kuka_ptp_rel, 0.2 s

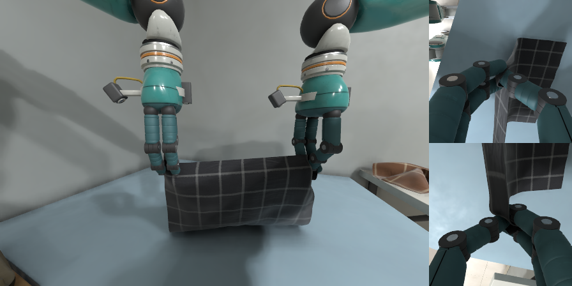R joints 116 78 -88 120 103 -80 72, 429 -209 123, 0 -1 -100, 99 -11 0, 0, tips 0 2 141, 12 1 146, -12 6 149. L joints 131 51 -99 110 -70 70 79, 433 49 126, 1 -1 -100, 100 -1 1, 0, tips 0 4 145, 12 -2 146, -12 -2 147. Torso joints 425. Base. Head -5 8. Camera 194 -8 198, 99 -9 -14, -9 -100 0

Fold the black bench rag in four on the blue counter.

R: PTP_REL {A1 -1.36, A2 0.78, A3 -0.46, A4 3.62, A5 -1.90, A6 1.61, A7 2.59}
R: GRIP(0.1)
L: PTP_REL {A1 -0.66, A2 -0.08, A3 -0.80, A4 3.44, A5 -2.10, A6 -1.98, A7 3.35}
